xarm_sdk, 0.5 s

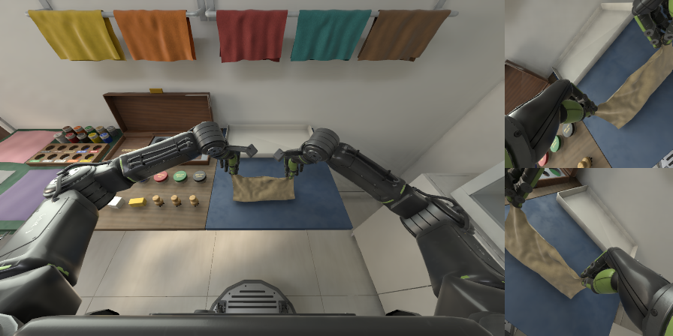R 490 -137 923, -13 -3 -99, 97 22 -13, 0, tips 15 41 125, 23 51 126, 4 50 127, -12 47 122, -28 49 109. L 494 70 937, -13 4 -99, -96 26 14, 0, tips 15 -48 124, 24 -49 125, 5 -45 125, -13 -47 122, -28 -49 109. Base. Head 0 49. Camera 102 0 1404, 66 0 -75, 0 -100 0
right.set_servo_cartesian([489.5, -136.8, 923.5, -172.5, -0.1, 102.6])
right.set_gripper_position(0)
right.move_thumb(14.7, 40.6, 125.2)
right.move_index(23.2, 50.9, 125.9)
right.move_middle(4.2, 50.4, 126.5)
right.move_ring(-12.4, 46.9, 121.7)
right.move_little(-28.0, 48.9, 109.3)
left.set_servo_cartesian([494.0, 70.2, 936.7, 172.1, 0.3, -105.2])
left.set_gripper_position(0)
left.move_thumb(14.7, -47.5, 124.3)
left.move_index(24.5, -49.0, 125.3)
left.move_middle(4.8, -45.3, 124.6)
left.move_ring(-12.8, -47.3, 121.7)
left.move_little(-27.9, -49.1, 109.3)
base.move(0.0, 0.0, 0.0)
head.move(0.1, 48.7)

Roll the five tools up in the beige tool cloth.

right.set_servo_cartesian([529.0, -136.6, 894.6, -163.0, 0.0, 102.7])
right.move_thumb(17.5, 63.9, 115.9)
right.move_index(19.7, 36.6, 120.0)
right.move_middle(4.5, 42.8, 122.8)
right.move_ring(-12.4, 46.8, 121.7)
right.move_little(-28.0, 48.9, 109.4)
left.set_servo_cartesian([539.0, 71.4, 902.0, 162.8, 0.3, -104.8])
left.set_gripper_position(1)
left.move_thumb(17.1, -66.4, 116.1)
left.move_index(19.7, -37.1, 120.3)
left.move_middle(4.8, -41.0, 122.5)
left.move_ring(-12.8, -47.5, 121.8)
